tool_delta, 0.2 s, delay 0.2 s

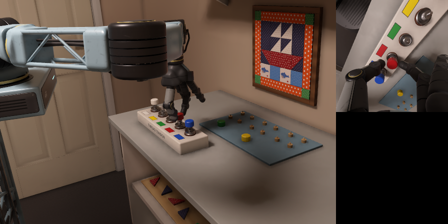R 2 438 1175, 0 100 0, 53 0 85, 35, tips 0 -31 176, 30 119 162, 0 28 178, -30 123 158. Base. Camera 541, -3 35 94, 100 8 0

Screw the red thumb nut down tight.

R500500501500500424499t500500500i500506495m500500500r500502498 B500500500
